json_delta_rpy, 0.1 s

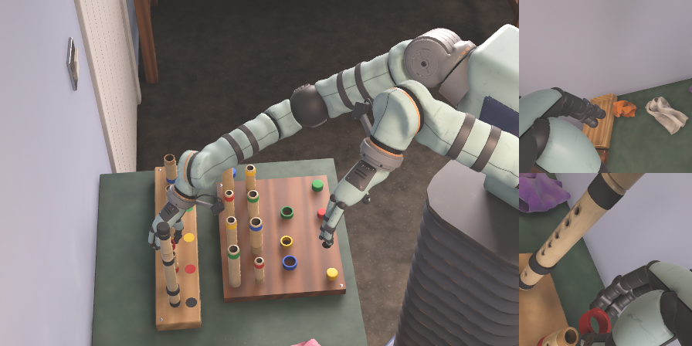R 531 -524 118, 0 0 -100, 98 -21 -1, 19, tips 13 23 104, 21 55 106, 5 55 105. L 505 -79 596, 0 0 -100, -100 0 0, 81, tips 13 10 103, 18 -89 104, 3 -90 105. Base. Camera 1174 382 1668, -46 -45 -77, -69 73 -1

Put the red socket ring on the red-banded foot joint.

{"right": {"position": {"x": -0.4, "y": 0.4, "z": -3.4}, "grip": 0.06}, "left": {"position": {"x": -0.4, "y": -0.1, "z": 0.1}}}
